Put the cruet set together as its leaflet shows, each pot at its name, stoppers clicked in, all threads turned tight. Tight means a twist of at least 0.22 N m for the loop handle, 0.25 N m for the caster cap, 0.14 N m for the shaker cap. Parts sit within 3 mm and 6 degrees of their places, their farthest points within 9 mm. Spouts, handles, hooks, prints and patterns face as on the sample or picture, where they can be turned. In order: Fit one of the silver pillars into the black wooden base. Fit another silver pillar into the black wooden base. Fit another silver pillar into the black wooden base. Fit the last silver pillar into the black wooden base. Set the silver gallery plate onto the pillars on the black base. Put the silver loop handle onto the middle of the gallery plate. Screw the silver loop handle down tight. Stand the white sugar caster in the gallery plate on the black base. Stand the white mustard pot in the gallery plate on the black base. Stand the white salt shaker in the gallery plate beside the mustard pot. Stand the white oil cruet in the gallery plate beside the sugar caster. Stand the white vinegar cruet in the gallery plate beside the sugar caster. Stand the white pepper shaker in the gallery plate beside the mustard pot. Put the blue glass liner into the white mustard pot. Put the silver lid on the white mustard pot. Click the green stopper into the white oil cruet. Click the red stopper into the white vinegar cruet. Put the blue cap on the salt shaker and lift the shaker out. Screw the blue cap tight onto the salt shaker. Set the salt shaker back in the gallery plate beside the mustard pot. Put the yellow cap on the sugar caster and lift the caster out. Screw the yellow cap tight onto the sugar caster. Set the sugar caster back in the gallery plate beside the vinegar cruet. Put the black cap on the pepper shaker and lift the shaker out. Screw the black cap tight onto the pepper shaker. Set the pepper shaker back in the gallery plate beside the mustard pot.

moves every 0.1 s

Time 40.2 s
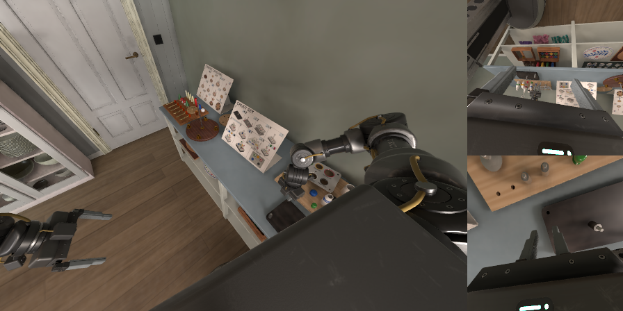C550 R568682339511599506547500412028e611578337 L408627278554582519467500594110e346546212

R539499533502533494500
R536499530502530495500e504490500
R532500526501526495500e502493501
R524503521501520496500
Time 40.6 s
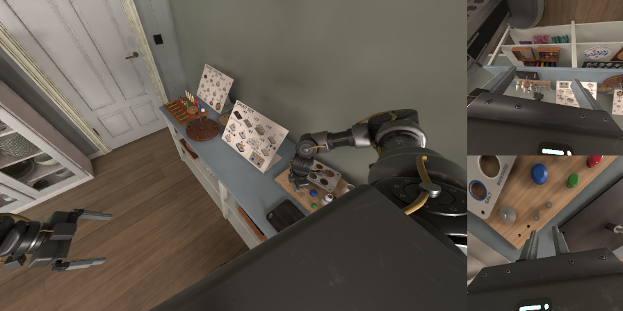C550 R582682350519598502507500400028e614574336 L408627278554582519467500594110e346546212

R516507514500515497500
R509511508500509498500
R504512504500504499500
R502509501
